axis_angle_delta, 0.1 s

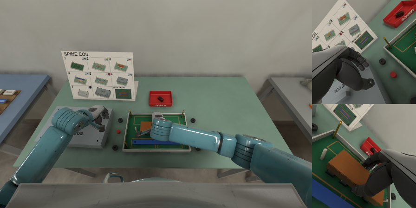R 395 -2 73, 0 0 -100, 100 -1 0, 50, tips 16 15 124, 24 80 125, 7 80 125. L 396 253 127, 0 0 -100, -100 1 0, 34, tips 15 -22 124, 24 -71 125, 7 -71 125. Base. Head 0 53. Camera 101 0 667, 60 0 -80, 0 -100 0

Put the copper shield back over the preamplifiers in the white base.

right position: 0.0 -0.1 -0.2; rotation: 0.00 -0.03 1.00 0.5; gripper: 3.5; thumb: 0.2 2.4 -0.5; index: -0.1 -1.2 -0.2; middle: 0.0 -1.3 -0.3
left position: 0.0 0.0 0.0; gripper: 3.4; thumb: 0.0 0.0 0.0; index: 0.0 0.0 0.0; middle: 0.0 0.0 0.0
base: 0.0 0.0 0.0
